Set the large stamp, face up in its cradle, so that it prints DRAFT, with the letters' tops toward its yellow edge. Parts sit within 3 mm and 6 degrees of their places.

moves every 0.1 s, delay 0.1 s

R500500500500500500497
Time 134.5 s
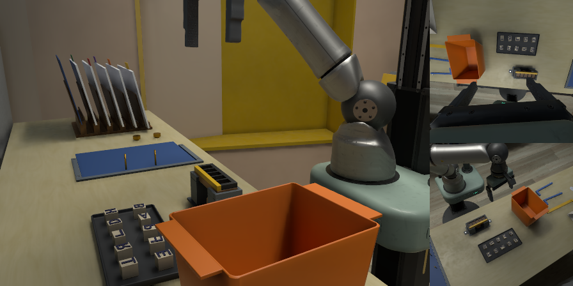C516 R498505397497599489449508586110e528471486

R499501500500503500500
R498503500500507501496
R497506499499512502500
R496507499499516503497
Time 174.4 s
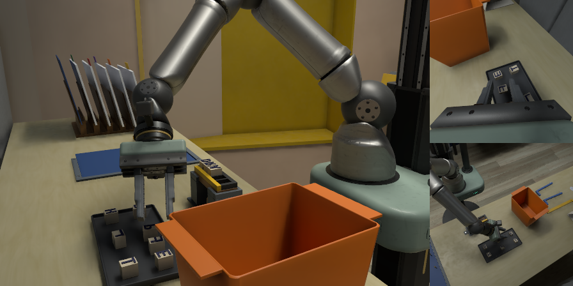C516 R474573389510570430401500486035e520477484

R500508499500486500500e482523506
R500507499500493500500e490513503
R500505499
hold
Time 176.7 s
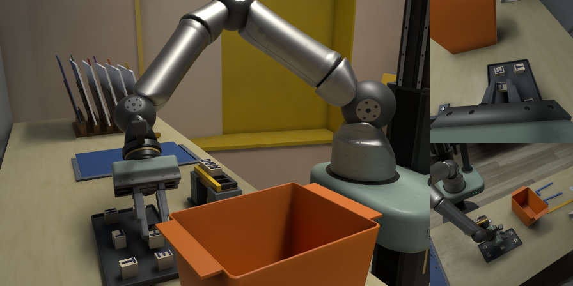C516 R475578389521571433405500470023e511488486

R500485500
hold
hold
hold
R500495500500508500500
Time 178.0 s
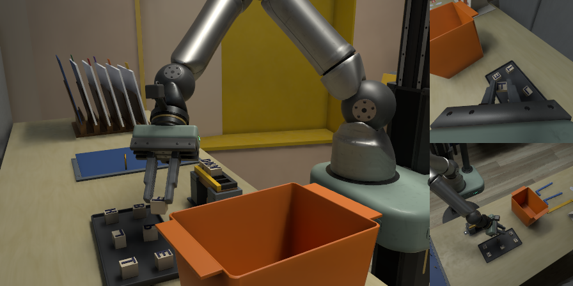C516 R476565392489571430401500516023e529471489

R504491507500517500500
R503492508500517500500
R503492508500518500500
R504492507500518500500
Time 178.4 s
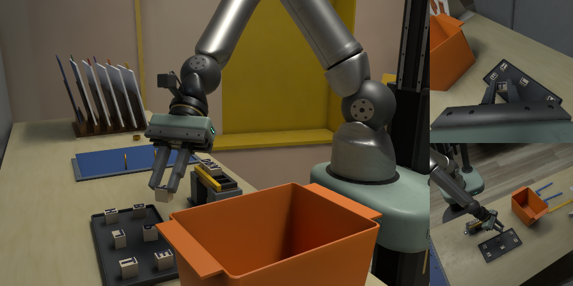C516 R477561395471571436409500542023e539464488

R504493508500518500500
R504493508500518500500
R504494509501518500500
R504494508501518500500
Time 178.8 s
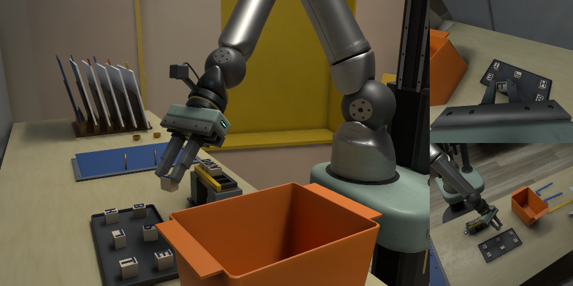C516 R479558399454571446424501565023e549457484

R504495508500518500500
R504495509500518500500
R505495509500518500500
R505495509500518500500
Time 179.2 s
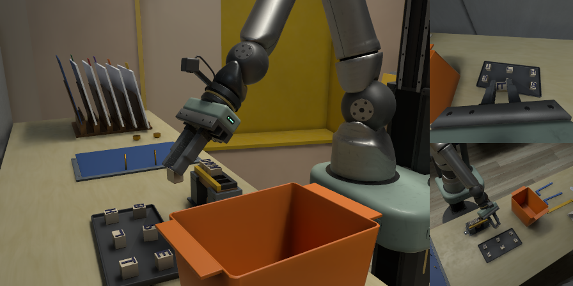C516 R480556403441571461445500584023e560452473

R505496509500518500500
R505497509501517500500
R506497510501518500500
R506498510500518500500
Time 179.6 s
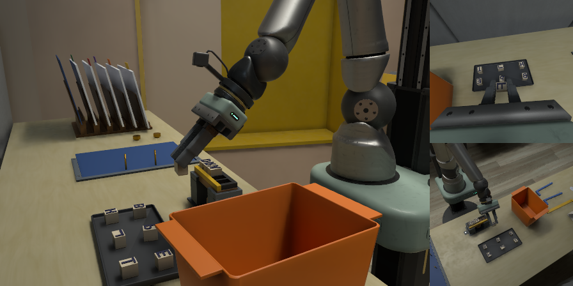C516 R483554407433571478470500595023e568449465

R506498509500518500500
R506498509500518500500
R506499509500518500500
R506499509500518500500
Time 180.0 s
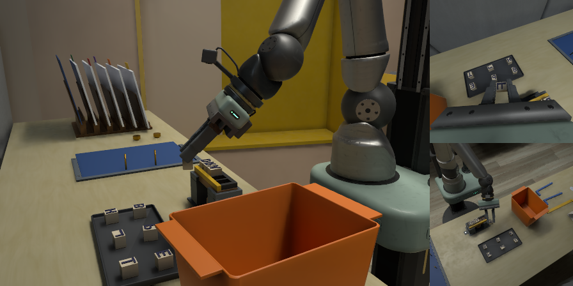C516 R486553411429571498497500600023e568449464

R506499510500518500500
R507499510500518500500
R507500509501518500500
R508501509501518500500e476507501
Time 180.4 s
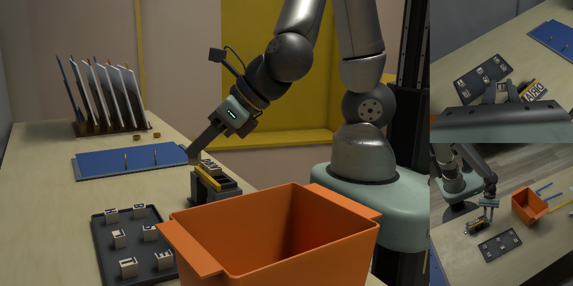C516 R489552415431571517525501597023e563451464

R508501509500518500500e475508502
R507501510500518500500e478508500
R508502509500518500500e481508497
R508502509500518500500e479509498
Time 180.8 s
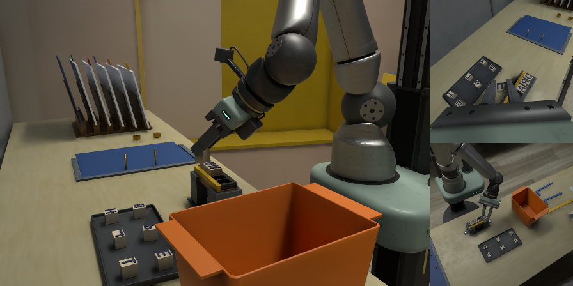C516 R492553419439571535550500586023e553454464

R508502509500518500500e476510499
R508503509500518500500e479510498
R509503508500518500500e484508495
R509504507500518500500e487508493
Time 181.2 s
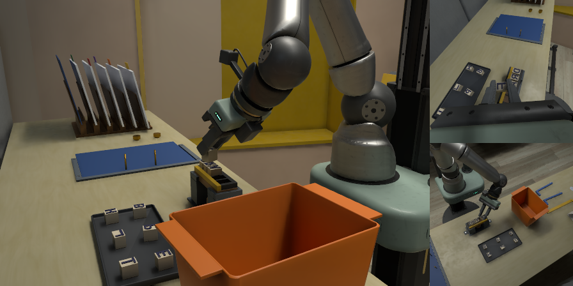C516 R496554423451571551572500569023e544458463

R507504507500518500500
R506505506501518500500
R505505504500517500500
R503507502500510500500
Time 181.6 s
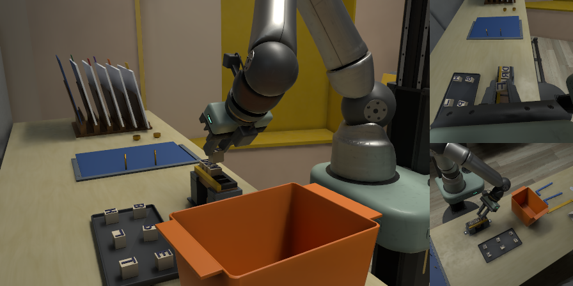C516 R499556426467571563588500547023e537462461

R501508501e488507501
R500507500e488508503
R500505500e490507504
hold
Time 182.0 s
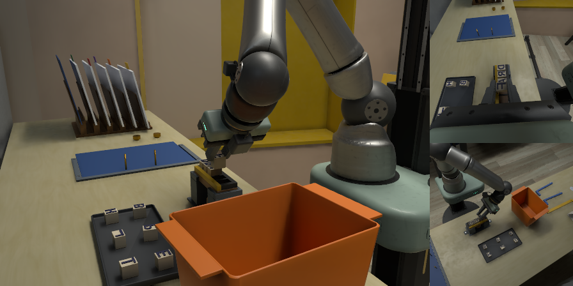C516 R500559427472571565592500539023e532465460

hold
R500500500
hold
R500501500
R500505500500501500500
R500510500
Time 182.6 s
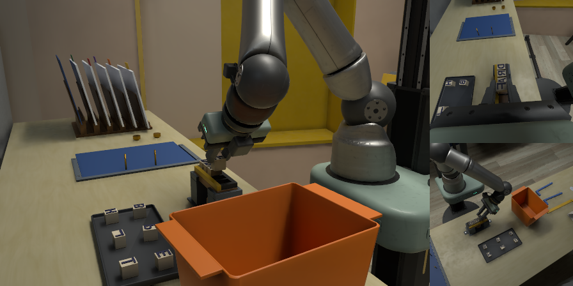C516 R500559427472571565592500539023e531466461

R500511500
R501511500
R500510500
R500508500
